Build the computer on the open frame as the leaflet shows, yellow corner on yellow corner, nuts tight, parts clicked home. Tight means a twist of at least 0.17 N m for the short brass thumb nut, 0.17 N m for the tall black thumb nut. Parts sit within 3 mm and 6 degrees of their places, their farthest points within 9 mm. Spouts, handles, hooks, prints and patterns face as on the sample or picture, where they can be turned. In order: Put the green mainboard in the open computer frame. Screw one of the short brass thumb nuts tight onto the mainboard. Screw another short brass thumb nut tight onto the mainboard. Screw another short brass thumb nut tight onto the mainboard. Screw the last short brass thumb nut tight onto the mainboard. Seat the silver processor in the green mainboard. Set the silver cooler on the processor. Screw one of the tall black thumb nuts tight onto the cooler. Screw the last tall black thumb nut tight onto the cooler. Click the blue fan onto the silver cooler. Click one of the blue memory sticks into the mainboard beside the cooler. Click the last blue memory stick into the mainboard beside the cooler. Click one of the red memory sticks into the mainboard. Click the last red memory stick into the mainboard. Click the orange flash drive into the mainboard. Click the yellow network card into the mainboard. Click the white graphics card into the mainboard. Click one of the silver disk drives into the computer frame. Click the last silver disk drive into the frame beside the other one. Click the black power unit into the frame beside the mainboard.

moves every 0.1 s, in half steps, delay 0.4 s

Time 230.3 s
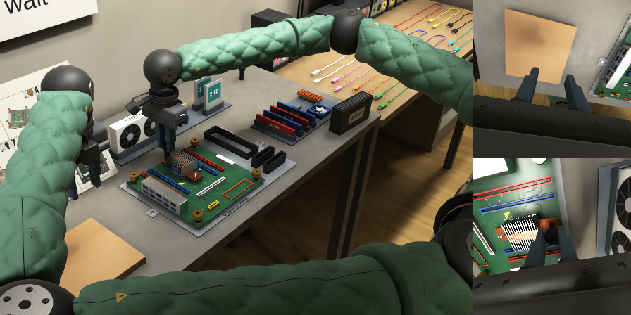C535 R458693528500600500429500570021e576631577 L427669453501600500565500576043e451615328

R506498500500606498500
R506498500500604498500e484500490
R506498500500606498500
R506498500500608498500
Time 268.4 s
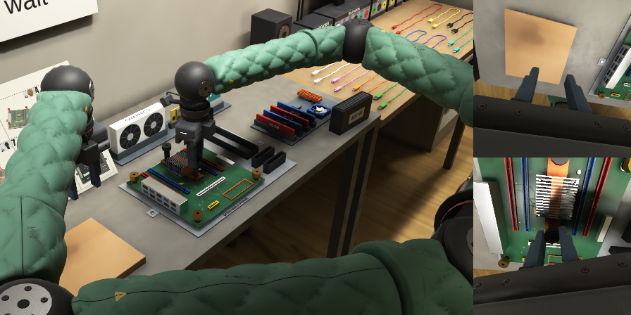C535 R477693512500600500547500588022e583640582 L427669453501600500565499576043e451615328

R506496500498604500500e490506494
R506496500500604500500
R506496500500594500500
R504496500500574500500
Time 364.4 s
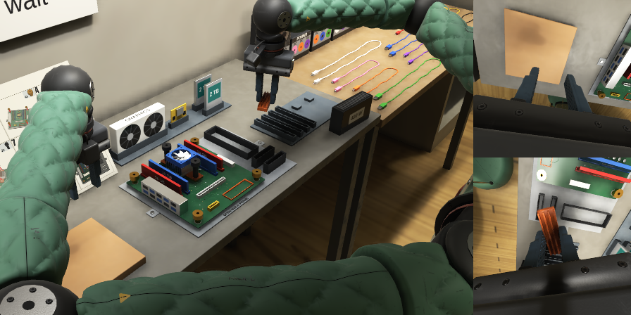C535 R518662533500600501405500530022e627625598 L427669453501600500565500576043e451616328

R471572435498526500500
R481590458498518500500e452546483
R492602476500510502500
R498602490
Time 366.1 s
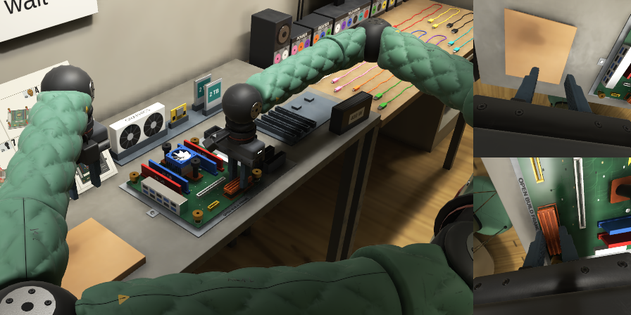C535 R503701503500600500424500564022e596641589 L427669453501600500565500576043e451616328

R502498500500502500500
R502504500
R502508498
R504508498500500498500
R504508500
R502508500
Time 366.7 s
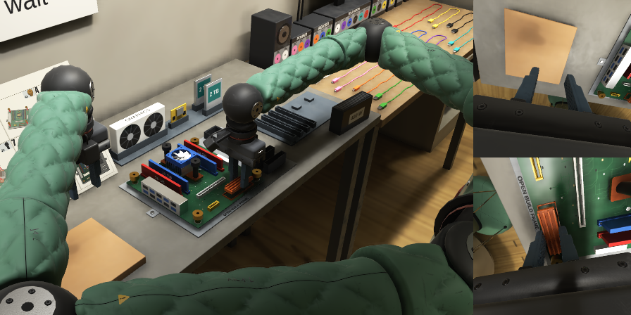C535 R504701504500600500424500565022e597642589 L427669453501600500565499576043e451616328

R502506500
hold
hold
hold
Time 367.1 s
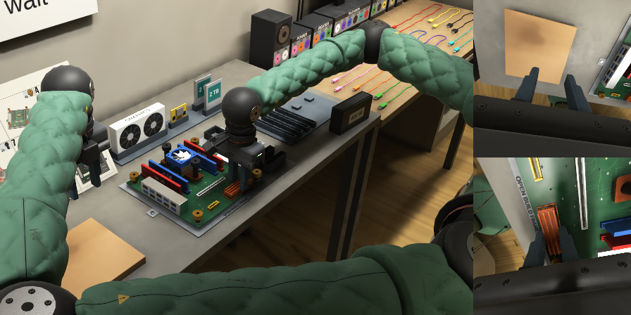C535 R504703504501600500424501565022e596643589 L427669453501600500565499576043e451616328

hold
R504502500
R504506500
R504510500
R504514500
R504518500
R504522500
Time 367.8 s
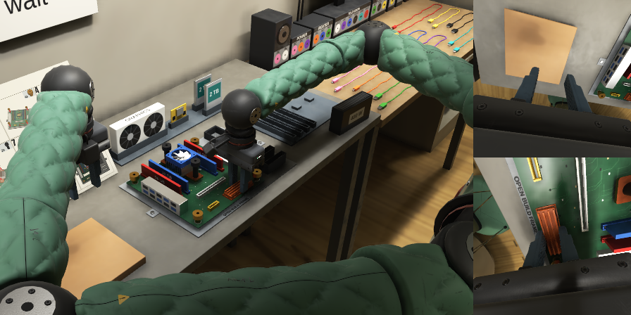C535 R504704504501600501424500565022e596643589 L427669453501600500565499576043e451616328

hold
hold
R504526500
R504528500
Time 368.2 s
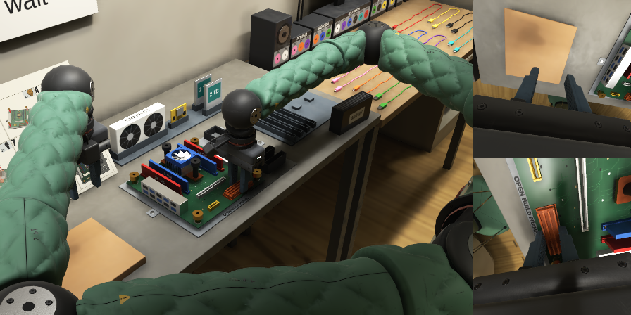C535 R504704504500600501424500565022e596644589 L427669453500600500565499576043e451616328

R504528500
R504532500
hold
hold
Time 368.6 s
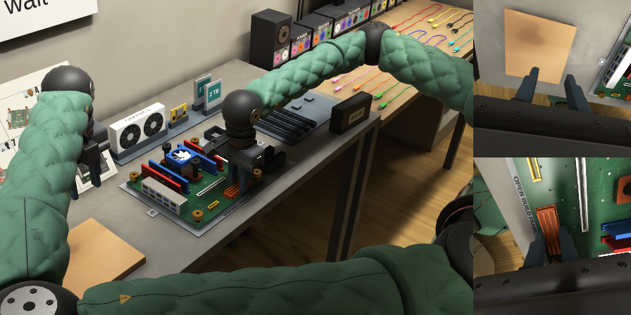C535 R504705504501600501424500565022e596644589 L427669453501600500565499576043e451616329

R504524500e496510498
R504516500
R504508498
R504500498500500500511
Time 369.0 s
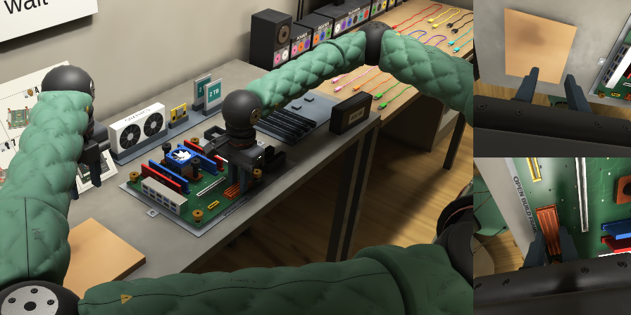C535 R504705504500600501424500565022e596644588 L427669453500600500565499576043e451616329

hold
hold
hold
R504496500
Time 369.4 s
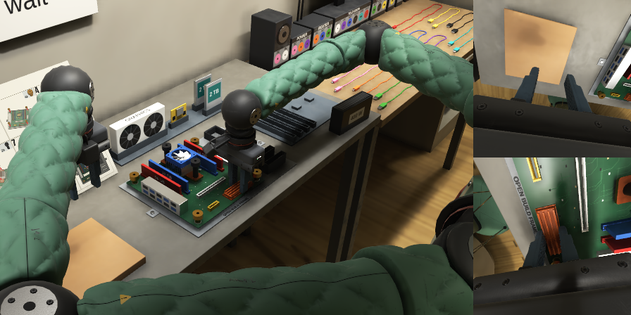C535 R504705504501600501424500565022e596643589 L427669453501600500565499576043e451616329

hold
hold
hold
R502472502
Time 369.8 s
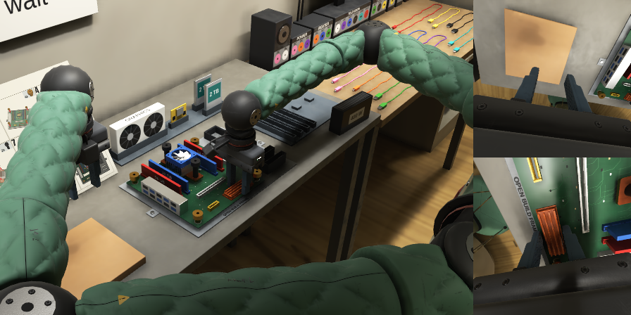C535 R504705503501600501424500565033e596643588 L427669453501600500565499576043e451616328

R500446506
R492432522
R481432542
R471444563
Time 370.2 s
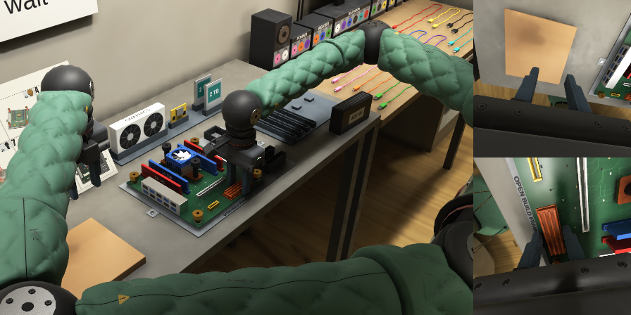C535 R504704504501600501424500565033e596643589 L427669453501600500565500576043e451616328

R461460579
R456474589e508490504
R456482589e500492500 Le496504512
R456488587e494502498
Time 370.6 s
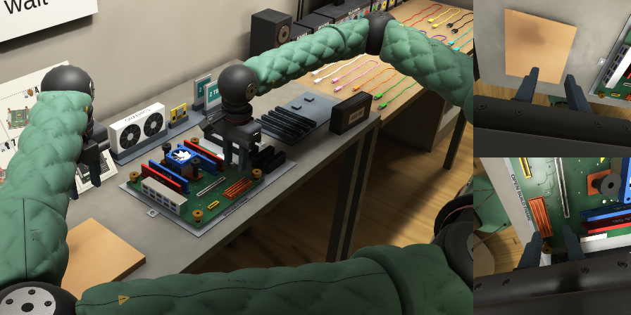C535 R500690510501600501424500565033e597637589 L427669453500600500565499576043e451616328

R454492591e490508496
R454490591500500502500e484502494
R454498593e480506492
R454496589
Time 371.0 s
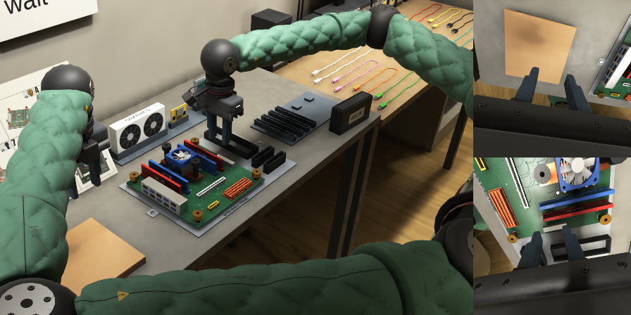C535 R490686529501600500424501565033e600633590 L427669453500600500565500576043e451615328

R456500587
R456498589
R458504587
R456506587
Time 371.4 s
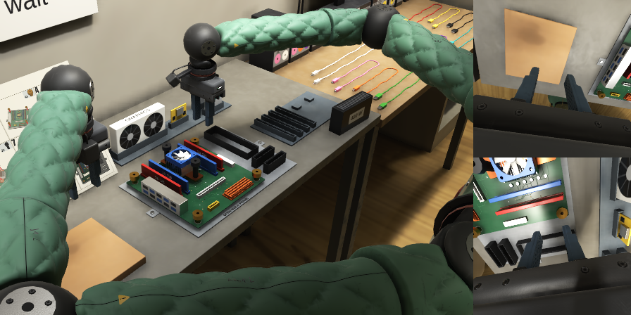C535 R479685550501600500424501565033e599633590 L427669453500600500565500576043e451616328

R459508583
R469510565
R479510544
R492506522
